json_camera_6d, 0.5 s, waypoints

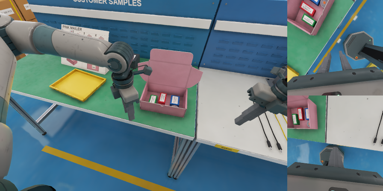R 376 101 534, -24 63 74, 90 42 -7, 0. L -59 75 565, 4 70 71, 45 62 -64, 34. Base. Head 14 45. Camera 615, 0 -70 -71
{"right": {"position": [0.376, 0.101, 0.534], "rotation": [0.354, -0.650, 0.672, 0.904, 0.423, -0.066], "gripper": 0.000}, "left": {"position": [-0.059, 0.075, 0.565], "rotation": [0.893, -0.343, 0.293, 0.450, 0.624, -0.639], "gripper": 0.034}, "base": [0.000, 0.000, 0.000], "head": [0.245, 0.787]}

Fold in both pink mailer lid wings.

{"right": {"position": [0.349, 0.011, 0.588], "rotation": [0.801, -0.311, 0.511, 0.559, 0.695, -0.453], "gripper": 0.034}, "left": {"position": [-0.084, -0.091, 0.678], "rotation": [0.908, -0.365, -0.207, 0.080, 0.635, -0.769], "gripper": 0.034}, "base": [0.000, 0.000, -0.001], "head": [0.245, 0.786]}
